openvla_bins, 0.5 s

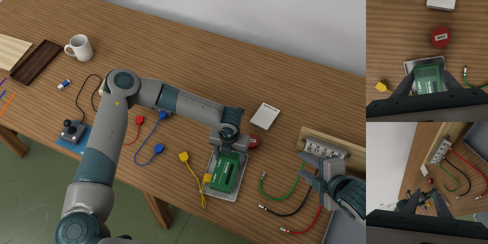R 343 120 1113, -21 -23 95, 10 96 25, 44. L 168 136 1412, 10 54 83, 94 23 -27, 77. Camera 2090, -10 -54 -84

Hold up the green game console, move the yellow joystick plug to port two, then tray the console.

128 128 128 128 128 128 87 128 129 129 129 128 128 184
